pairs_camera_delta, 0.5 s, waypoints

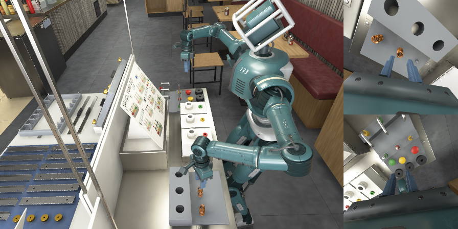R 98 -290 1432, 6 79 61, 35 -59 73, 27. L 120 280 947, 6 79 61, -35 -56 75, 35. Base. Camera 913, -6 -79 -61

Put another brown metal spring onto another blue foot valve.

R: position x=+0 y=+0 z=+0 | L: position x=+3 y=+38 z=+27 rotation rx=-0.2 ry=-0.3 rz=+0.0
